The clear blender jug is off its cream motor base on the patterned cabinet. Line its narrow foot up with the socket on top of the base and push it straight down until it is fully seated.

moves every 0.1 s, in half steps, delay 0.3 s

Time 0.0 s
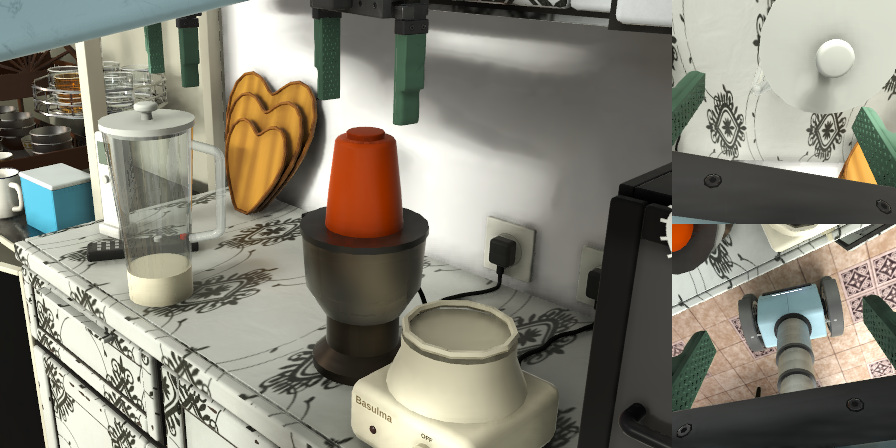C521 R506537419501600500554500416110e507493345 L444546506500600501445499584110e370501501

hold
R500496500 L502500499503502500500
R500490500 L500500497504506499500
R500480500 L499498493510514500500
R500470500 L500496490517522499500
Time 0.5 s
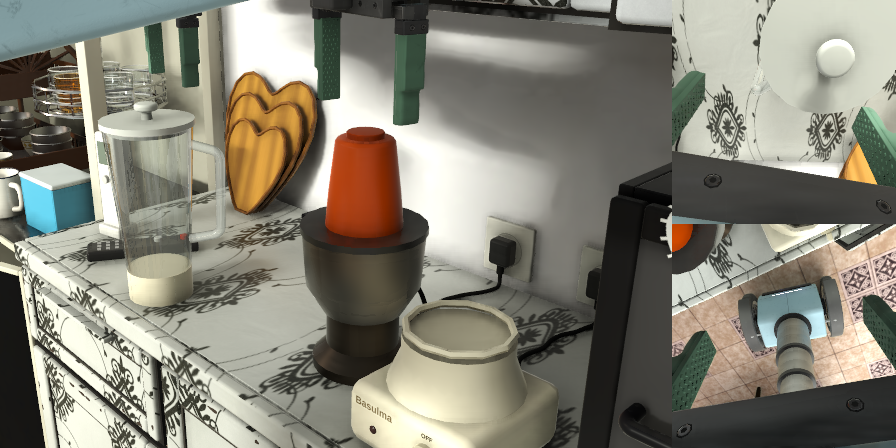C521 R506536419501600500554500416110e507493345 L444546505499600502446498584110e370501501

R500460500 L502498486520528500500
R500454500 L501498484520530500500
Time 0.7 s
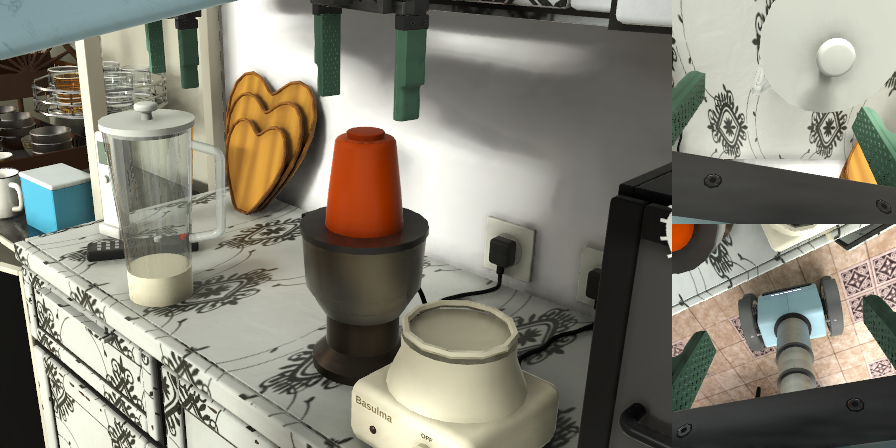C521 R506534419501600500554500416110e507492345 L444545505500600506451494587110e370501501

R500448500 L501500484520532500500
R500446500e488466504 L499500486520532500500
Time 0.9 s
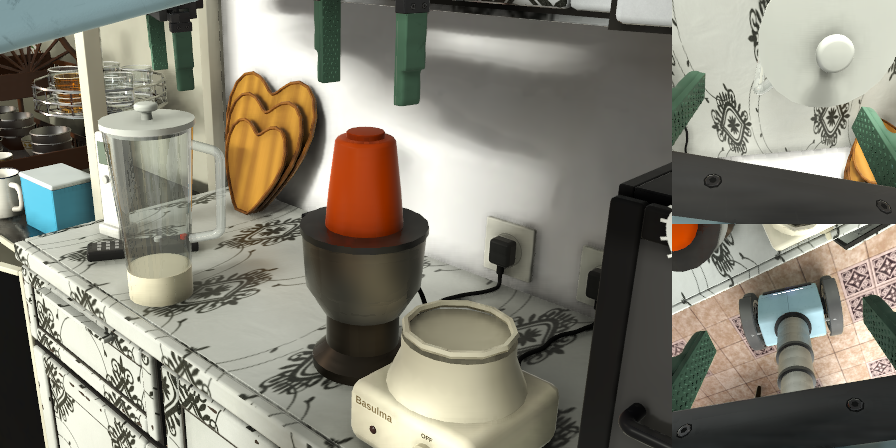C521 R506531419500600500554500416110e506490345 L444545503501599512459489590110e370500501

R498446501e484456505 L501500484520532500500
R500448500e482458504 L499500483517534499500
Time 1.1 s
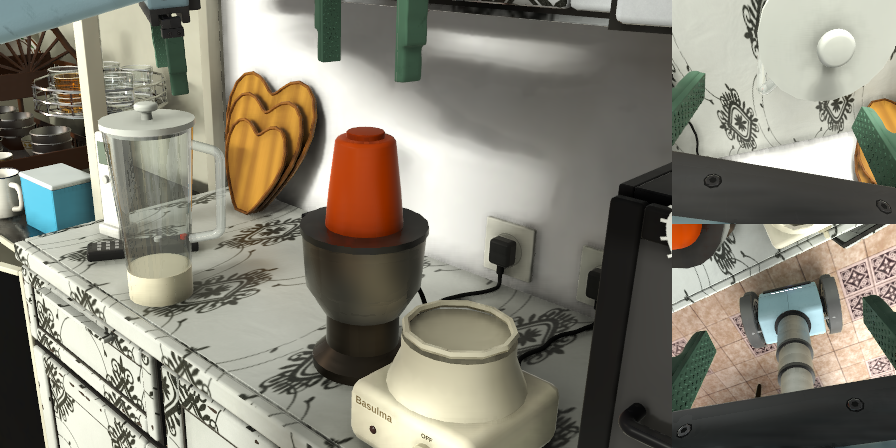C521 R506524419500600500554500416110e505488346 L444545501503598521472481594110e369500501

R500452500e484462505 L499502483517534502500
R500460500e484464502 L501504484517534502500
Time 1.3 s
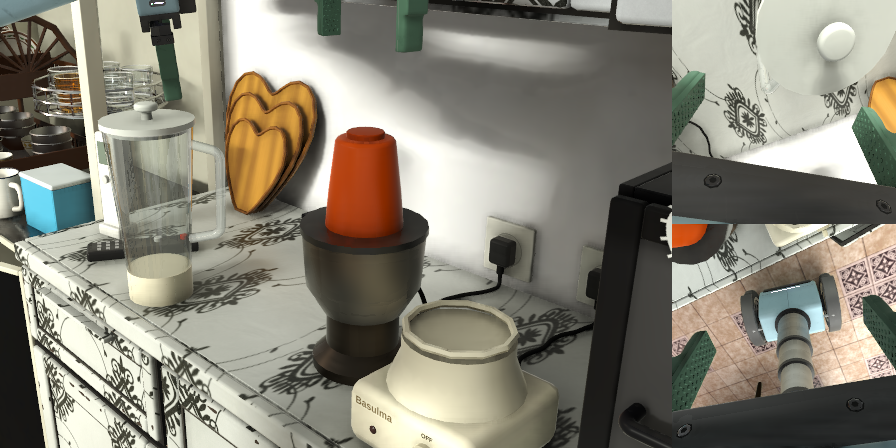C521 R506519419500600500554500416110e503483347 L444545500505596526481475595110e369500501

R500468500e486470501 L502504483517534502500
R500478500 L501506482515534503500
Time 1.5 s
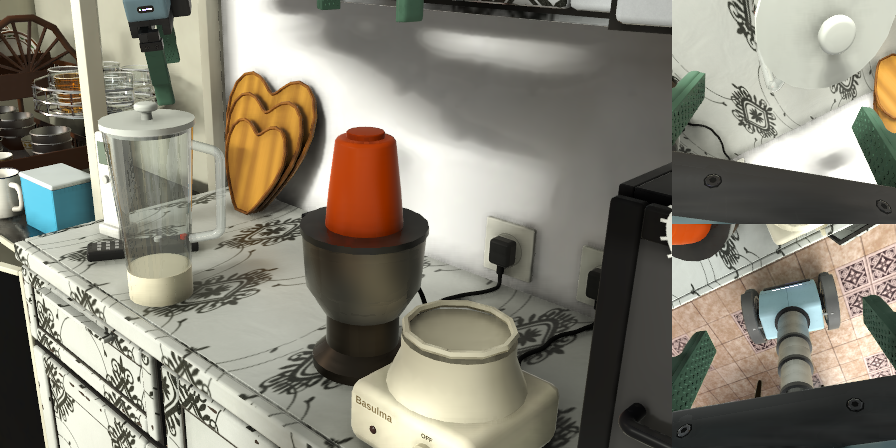C521 R506514419500600500554500416110e502479347 L444545498508595531493469595110e368500501

R500488500 L499506483515534503500
L499508483514534505500
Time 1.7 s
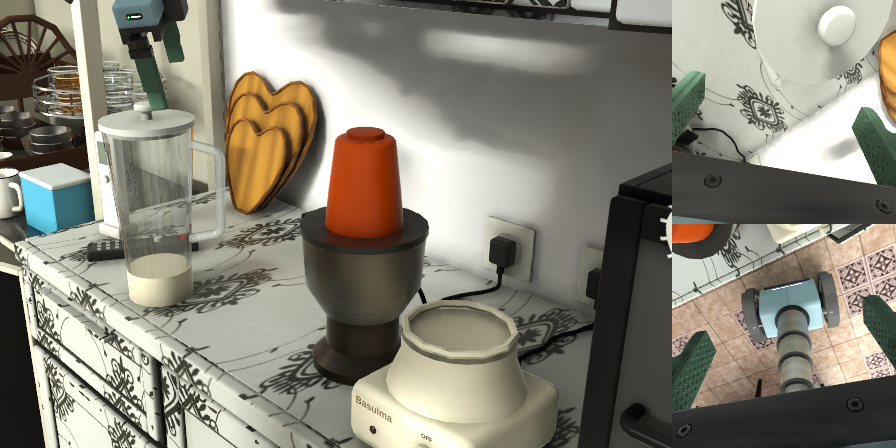C521 R506510419500600500554500416110e500475347 L444546497512592536506463593110e367500501

L498510481513534507500
L498512481513534507500
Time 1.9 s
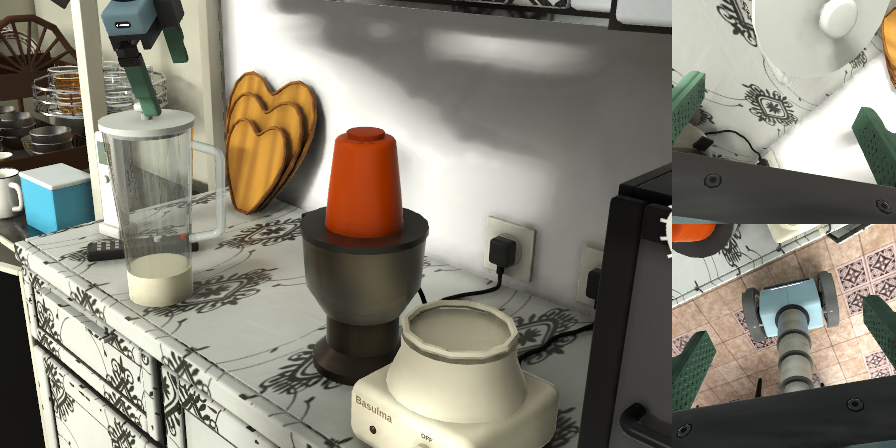C521 R506509419500600500554500416110e499475347 L444546494516590540521457588110e367500501

L496514482513534507500e499500498
L496516482513534510500e496494501
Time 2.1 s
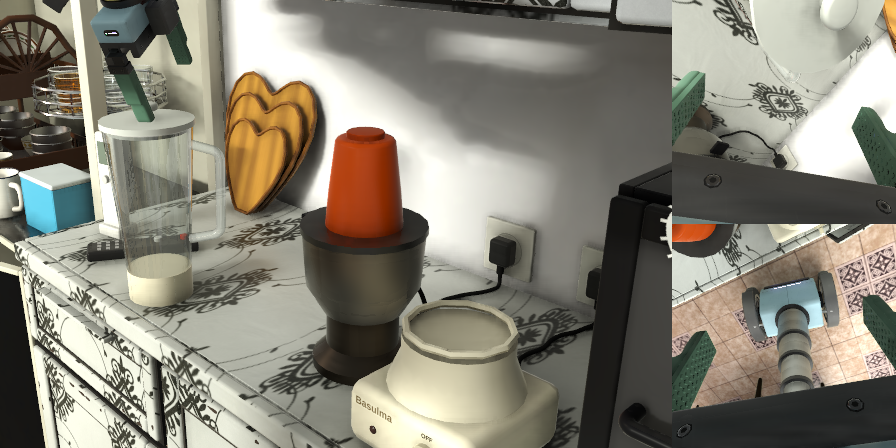C521 R506509419500600500554500416110e499475347 L444547493518589542530454584110e367501501

L496516482514534512500
L495520481514534512500
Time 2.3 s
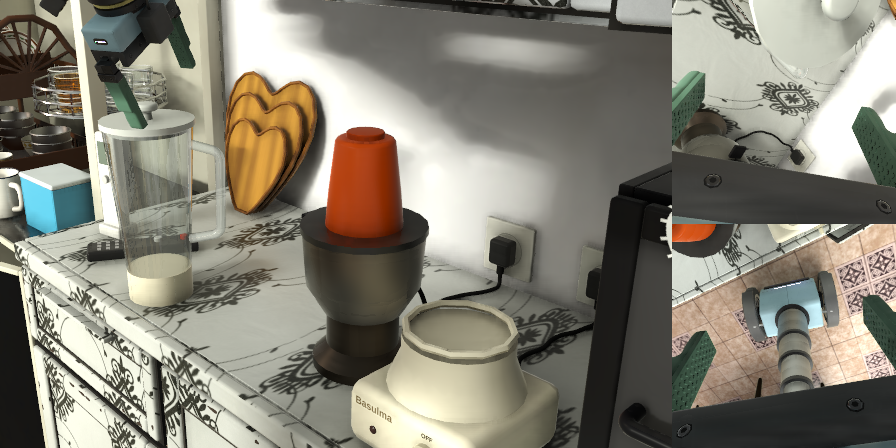C521 R506509419500600500554500416110e499475347 L444549491521587544542451577110e366501501

L494522482513534513500
L493524485514532515500
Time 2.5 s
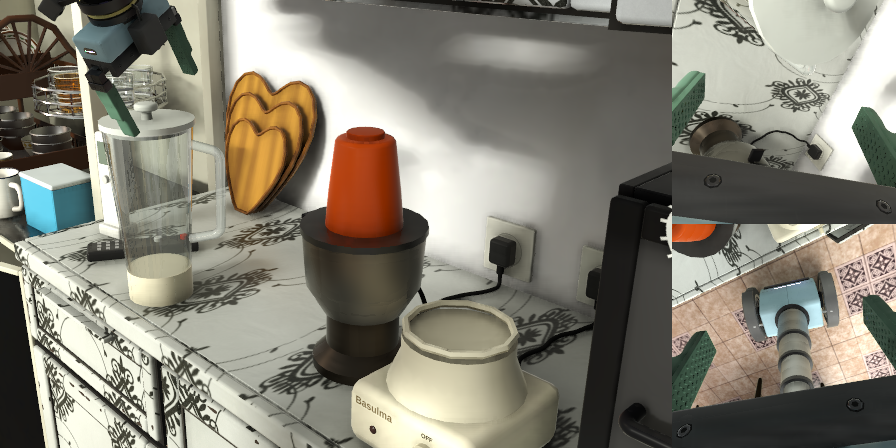C521 R506509419500600500554500416110e499475347 L444550489523586546553449568110e366501501

L492526486514530515500
L492528486515530516500
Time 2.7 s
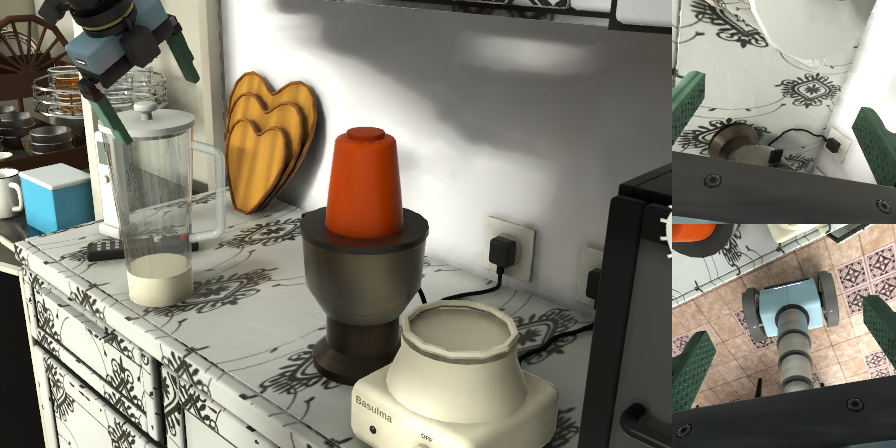C521 R506509419500600500554500416110e499475347 L443553486525584547566449555110e366501501

L490530487515530516500
L490532487516530518500
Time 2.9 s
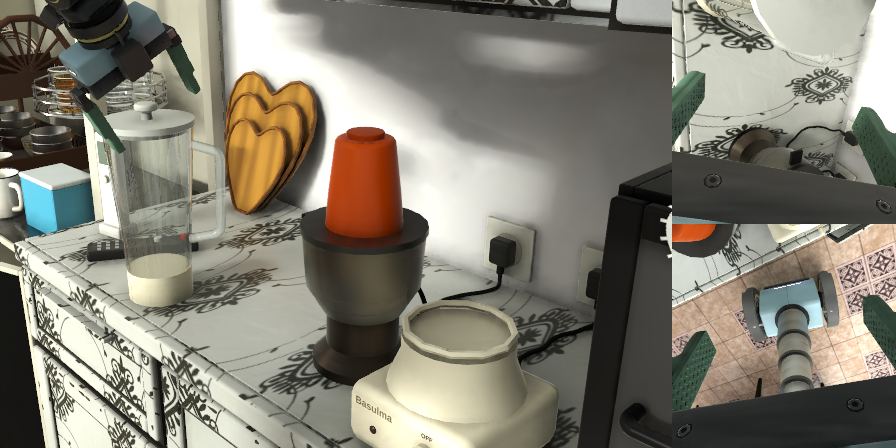C521 R506509419500600500554500416110e499475347 L442555485526583549573450547110e367502501

L489536489519528518500
L487540490519526518500
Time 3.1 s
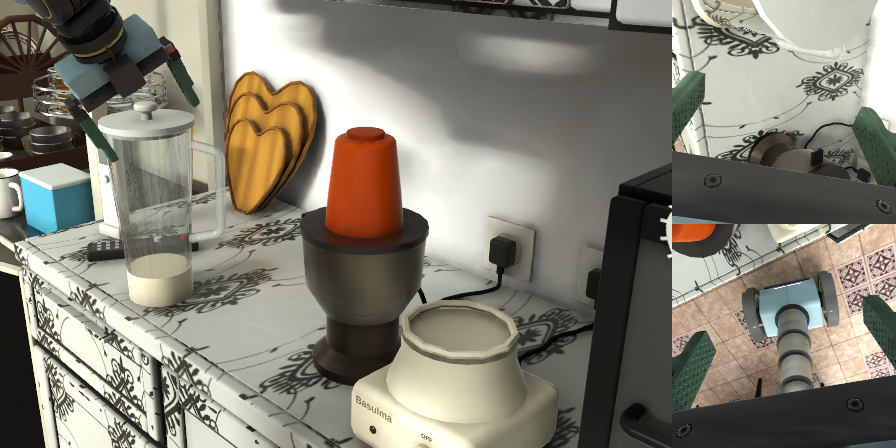C521 R506509419500600500554500416110e499475347 L441559484526582551580453536110e368503501

L487540493521526517500
L485542494523526517500
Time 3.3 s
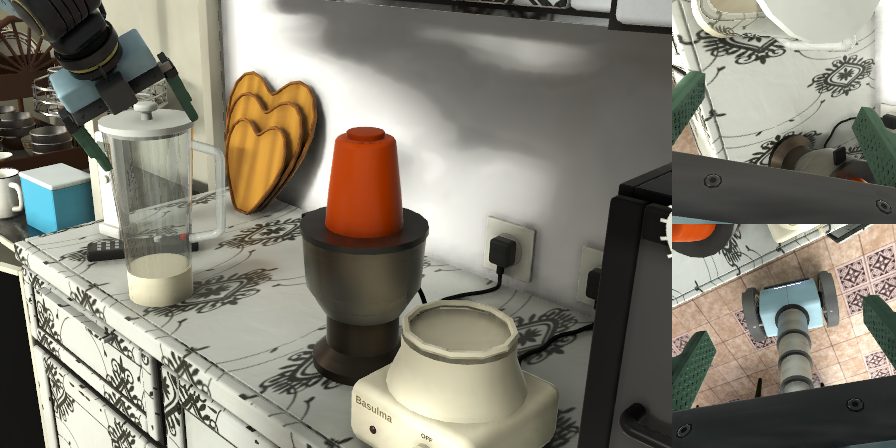C521 R506509419500600500554500416110e499475347 L440562483526580554587456523110e370505501

L485544497523524517500
L485548497525522516500e534516499
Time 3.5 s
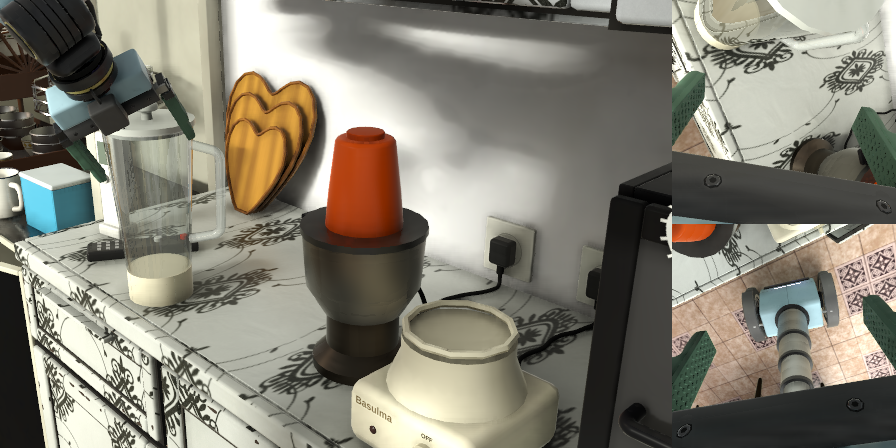C521 R506509419500600500554500416110e499475347 L439567482526578557591461512110e373506501

Re501502502 L484550499527522515500e536522495
L483552501528522514500e534530494
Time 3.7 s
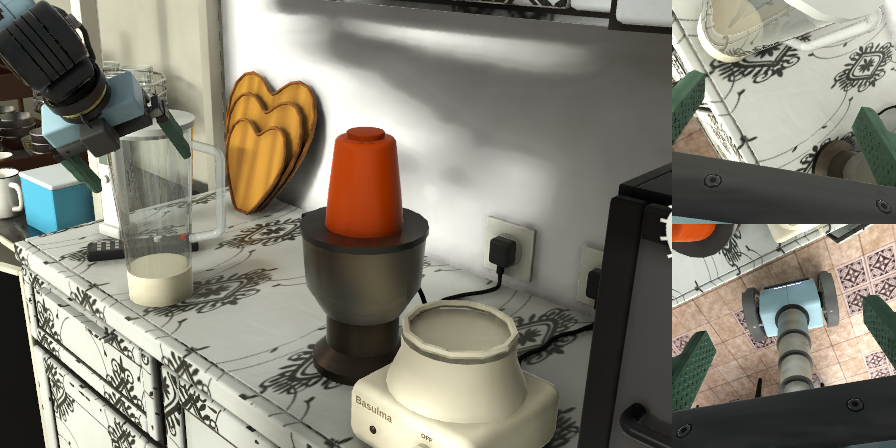C521 R506509419500600500554500416110e499475347 L437572481527574561594467500110e375509501

L481554505529520511500
L481554508530520509500e521550491
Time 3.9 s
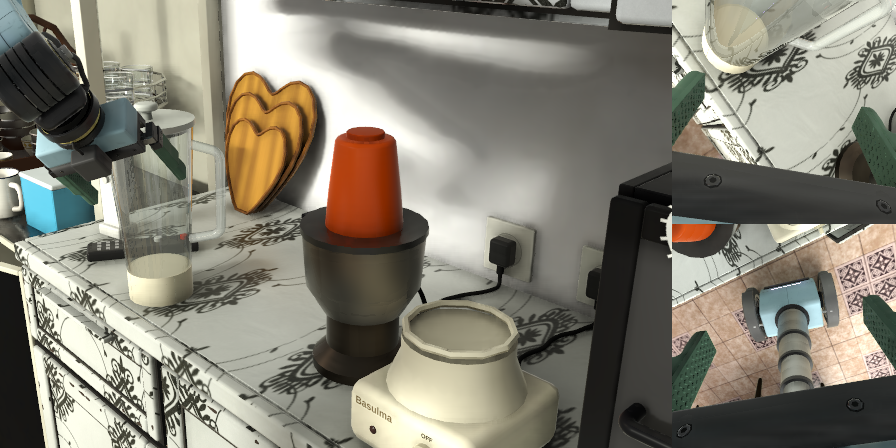C521 R506509419500600500554500416110e499475347 L436577481528569566596473489110e379511500

L480554510532520508500e499566493
L480556513532520505500e487574490
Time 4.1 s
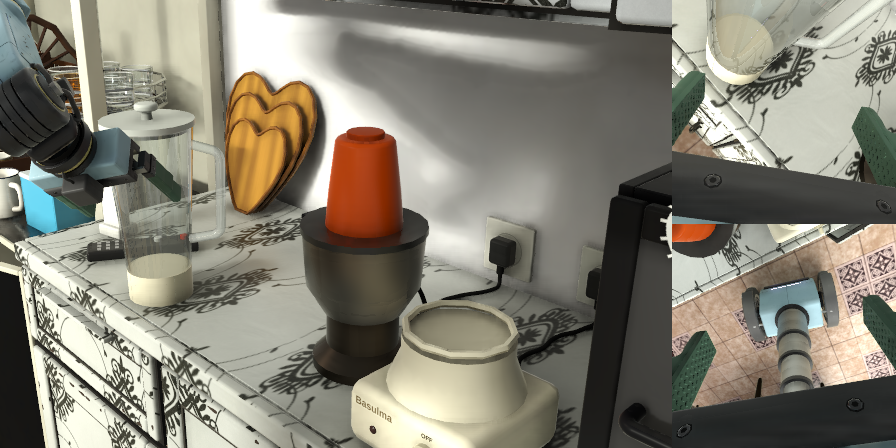C521 R506509419500600500554500416110e500475347 L433584482531561573595480476110e383515499

L478558517532520503500e479570489
L478556520531520501500e471562489
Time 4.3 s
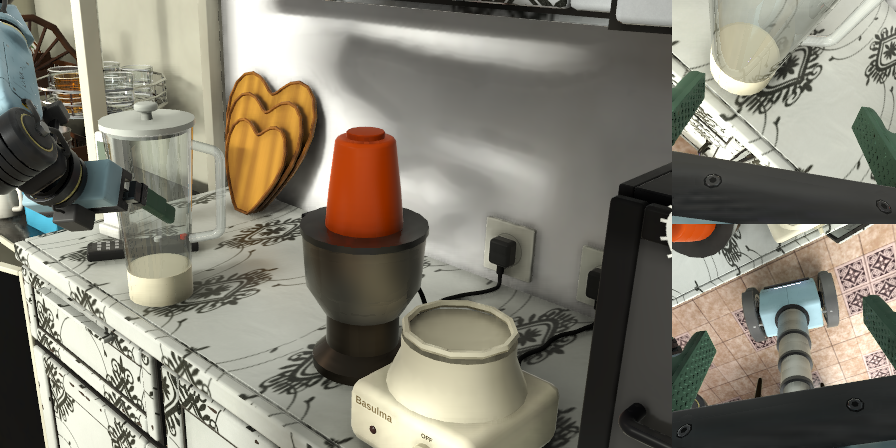C521 R506509419500600500554500416110e500475347 L432589482534556576594485469110e383522499

L476550524530518499500e466554489
L478542527526516498500e464542490
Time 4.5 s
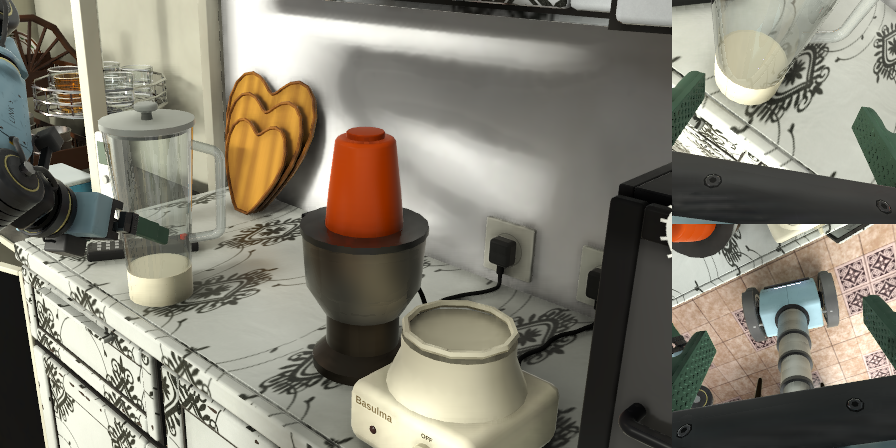C521 R506509419500600500554500416110e500475347 L429596485540544580591492459110e381529497

L480528523520512497500e469528493
L485516517513508497500e475516497
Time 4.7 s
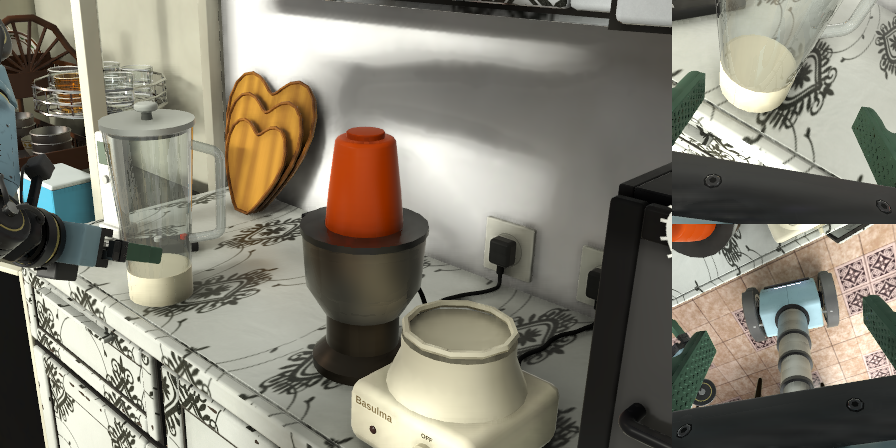C521 R506509419500600500554500416110e500475347 L426602487545535582588497453110e378535496

L493508511506504498500e483508498
hold
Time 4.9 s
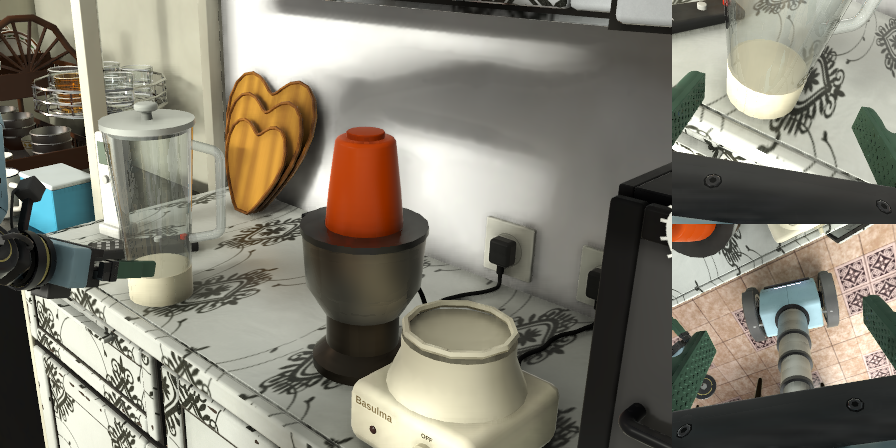C521 R506509419500600500554500416110e500475347 L424604489548530582587499450110e374538495

L500500500500500500500
hold
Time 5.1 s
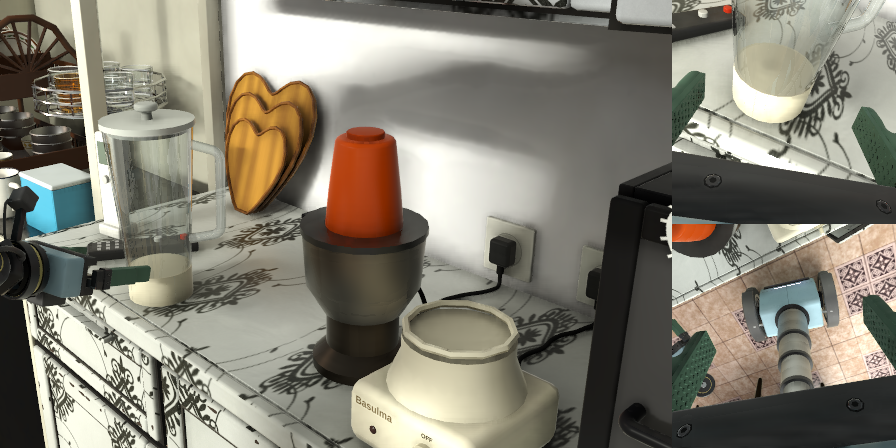C521 R506509419500600500554500416110e500475347 L423605491550528582586500448110e372539495

hold
L503502508
L508504517e490496503
L517506535e477498503
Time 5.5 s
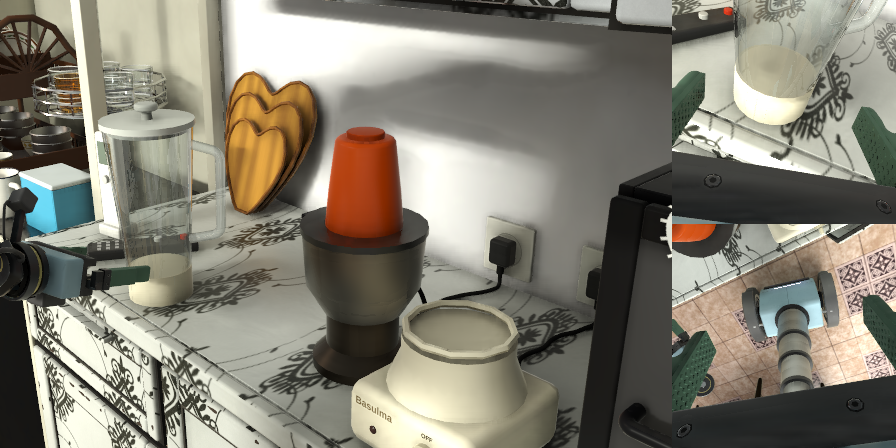C521 R506509419500600500554500416110e500475347 L423605491550528582586500448110e372539495

L528512552e470498503
L535512564e470500501
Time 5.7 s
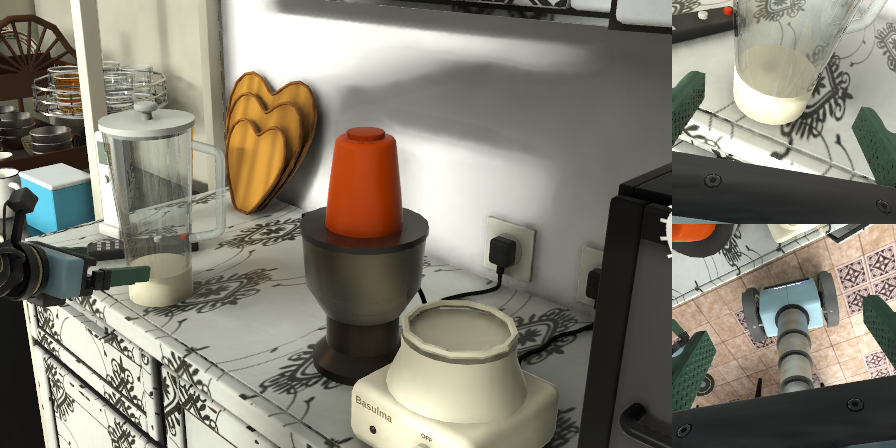C521 R506509419500600500554500416110e500475347 L424605492550528582586500448110e371539495

L538512565e479502499
L535508559
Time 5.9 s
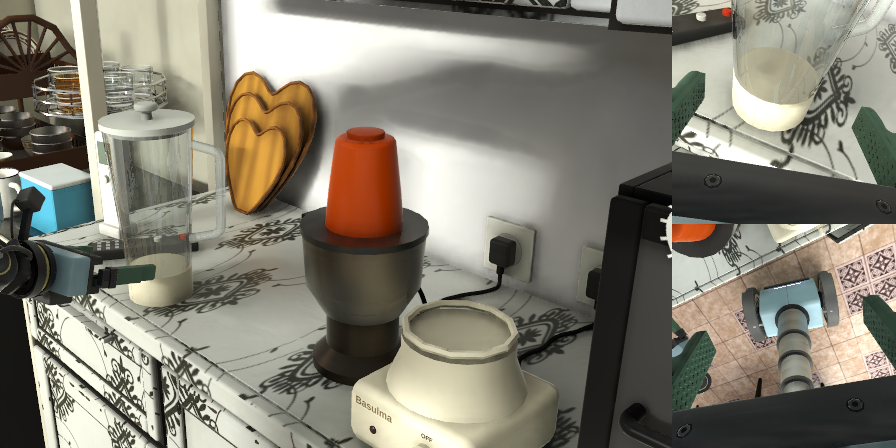C521 R506509419500600500554500416110e500475347 L427606498549528582586500449110e368539496

L530504548
L523500536
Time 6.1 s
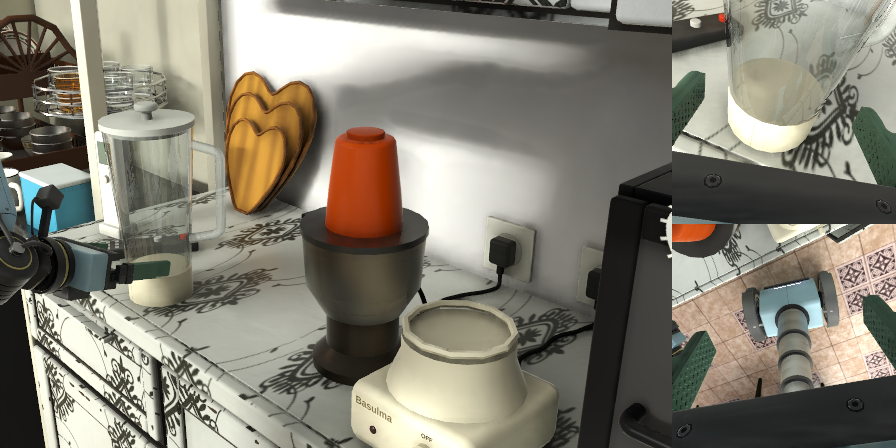C521 R506509419500600500554500416110e500475347 L430607503549527583586500449110e366539495

L514500522
L507500512
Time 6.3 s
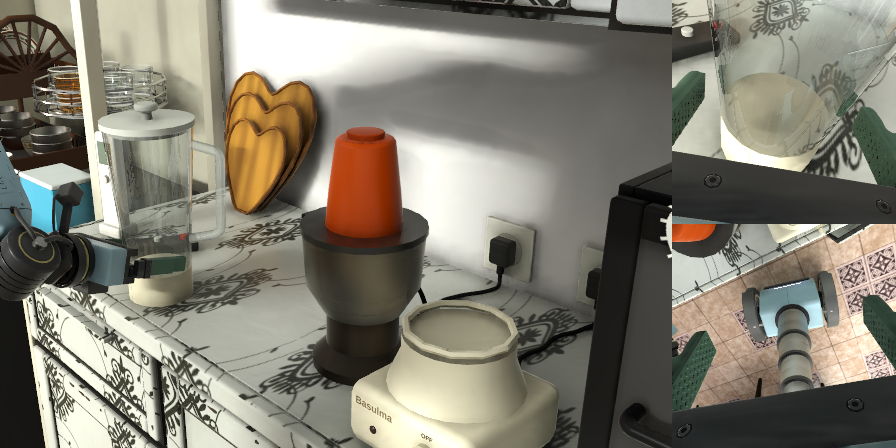C521 R506509419500600500554500416110e500475347 L434608510549528583586500449110e366539496

L502500503
hold
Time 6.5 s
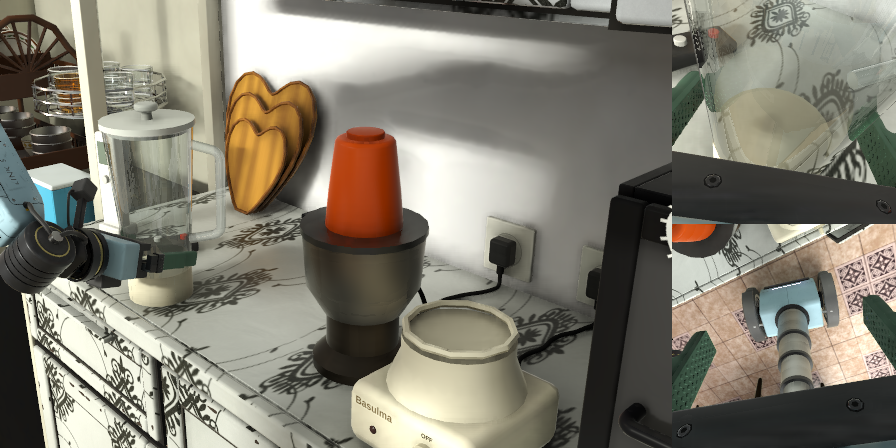C521 R506509419500600500554500416110e500475347 L436608513549528582586500449110e367538496

L500500500500500500460
L500500500500500500460
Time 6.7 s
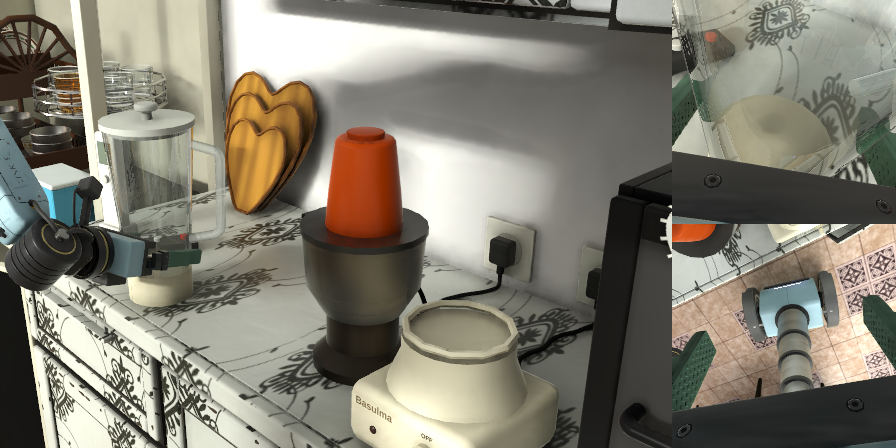C521 R506509419500600500554500416110e500475347 L436608514549528582586500448110e367538496

L500500500500500500460
L500500500500500500460
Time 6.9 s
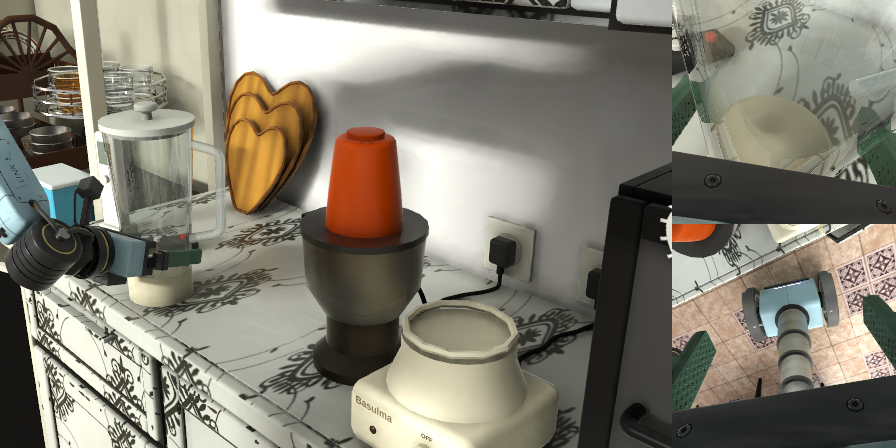C521 R506509419500600500554500416110e500475347 L436608514549528582586500449110e367538496

L499498498500500500490
L498488497500500500490
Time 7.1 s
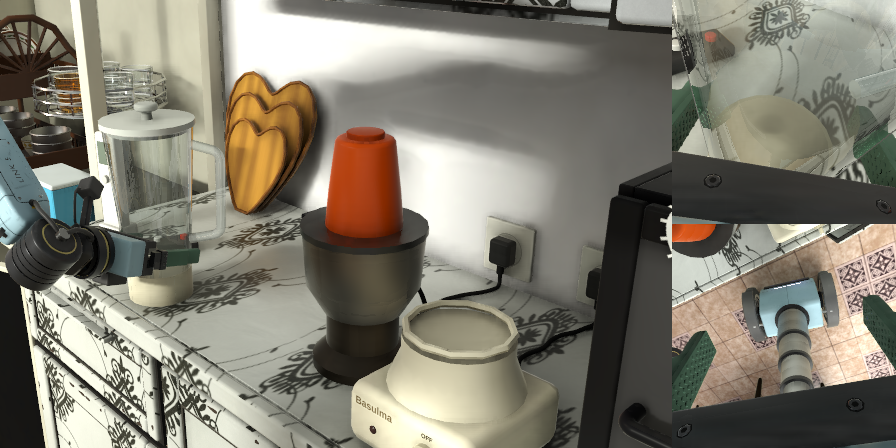C521 R506509419500600500554500416110e500475347 L436608514549528582586500449096e367538496

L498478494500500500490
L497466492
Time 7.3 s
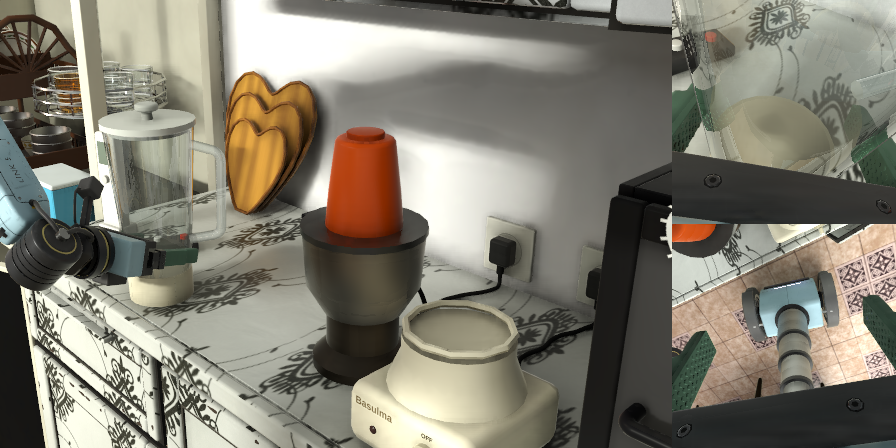C521 R506509419500600500554500416110e500475347 L436608514549528582586500449096e367538496

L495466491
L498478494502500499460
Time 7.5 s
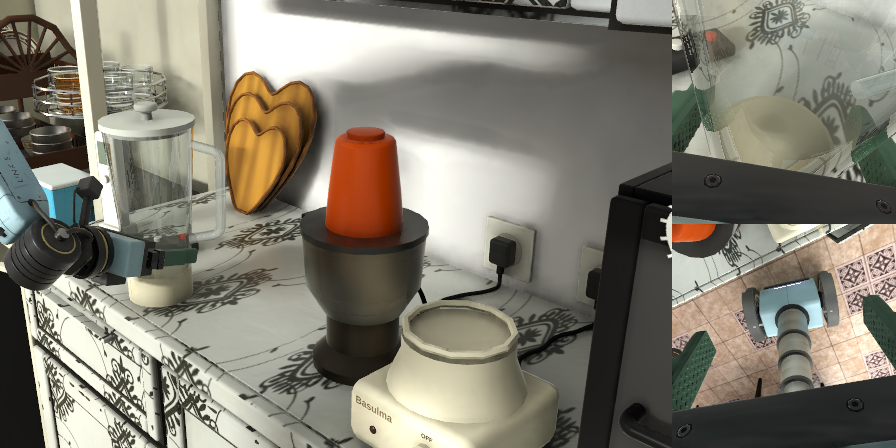C521 R506509419500600500554500416110e500475347 L436607513549528582586501448096e365537496

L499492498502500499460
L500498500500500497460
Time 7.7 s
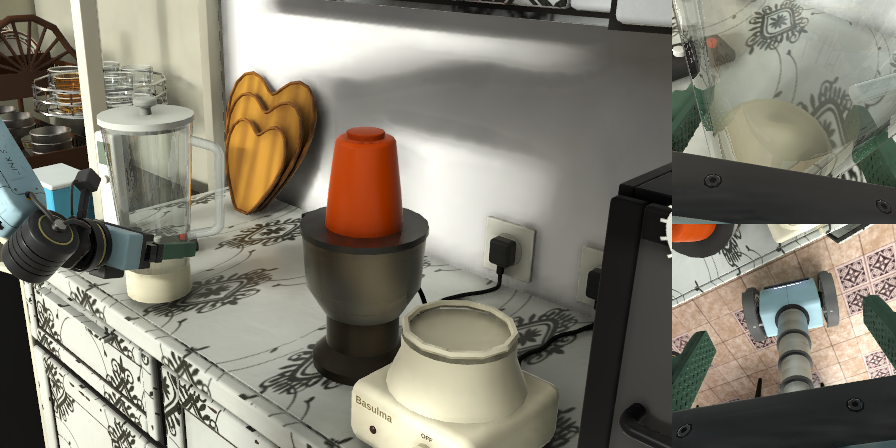C521 R506509419500600500554500416110e500475347 L435603512549528582586500449100e364535497

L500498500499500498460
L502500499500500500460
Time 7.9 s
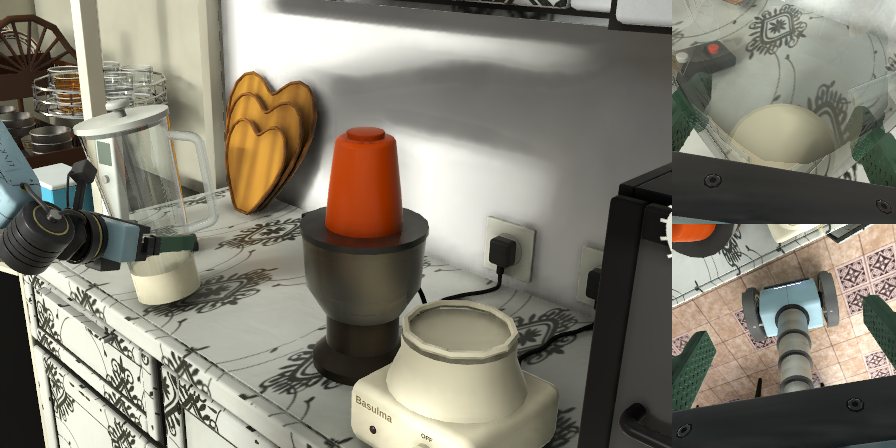C521 R506509419500600500554500416110e500475347 L435602512549528582586501449101e363535497

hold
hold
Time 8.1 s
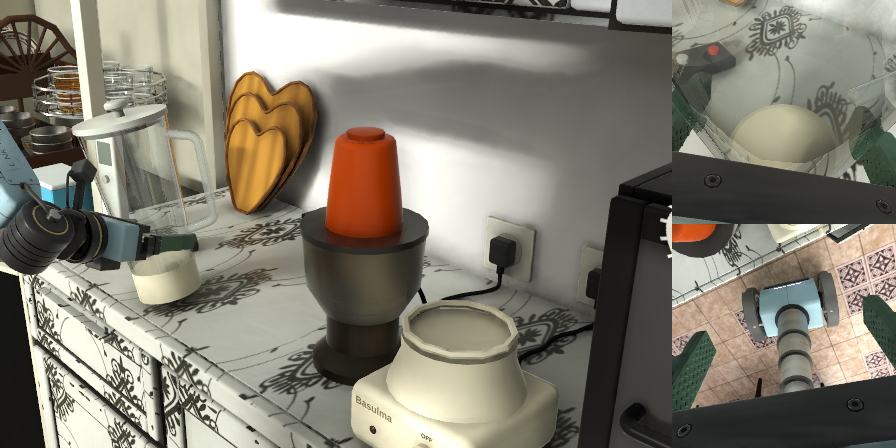C521 R506509419500600500554500416110e500475347 L435602512549528582586500449102e363535497

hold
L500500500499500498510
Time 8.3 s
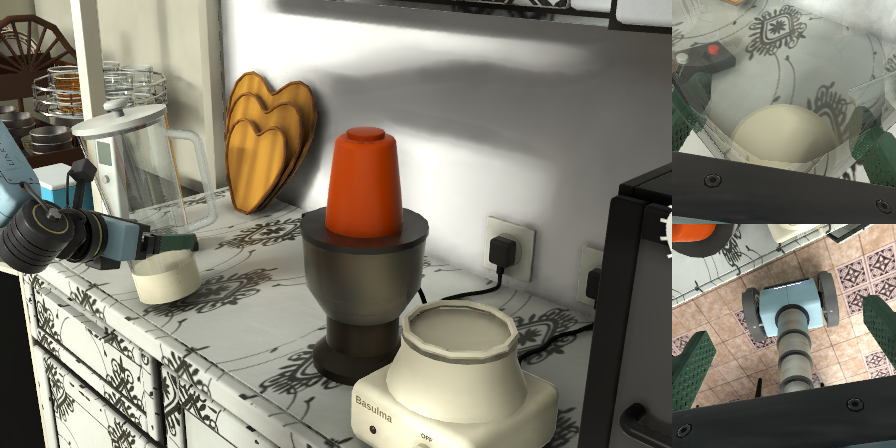C521 R506509419500600500554500416110e500475347 L435602512549528582586501449102e364535497

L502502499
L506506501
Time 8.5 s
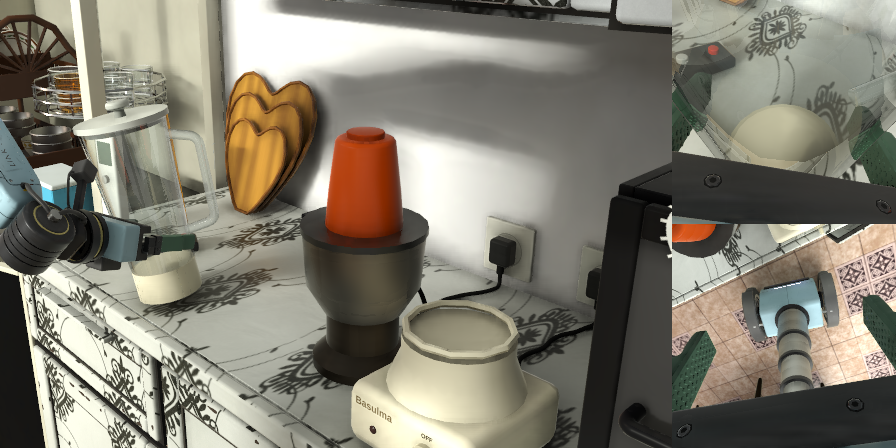C521 R506509419500600500554500416110e500475347 L435602512549528583586501449101e364535497

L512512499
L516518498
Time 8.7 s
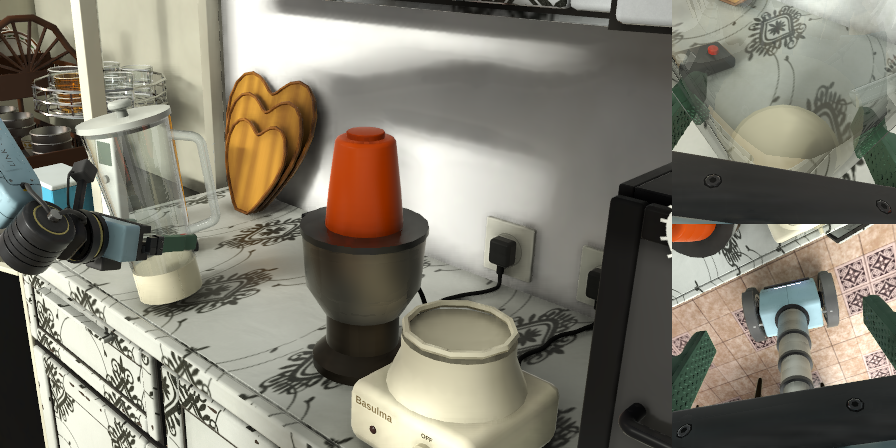C521 R506509419500600500554500416110e500475347 L435602512549528582586500449110e364535497

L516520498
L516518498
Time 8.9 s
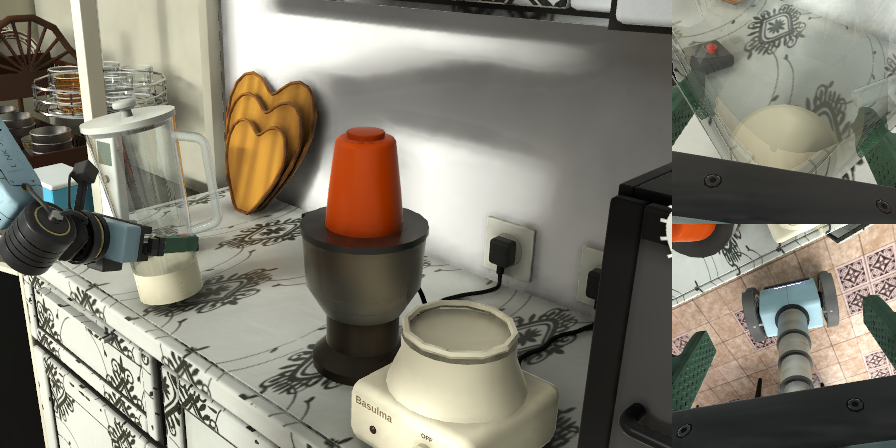C521 R506509419500600500554500416110e500475347 L436603512549528582586500449110e365536497

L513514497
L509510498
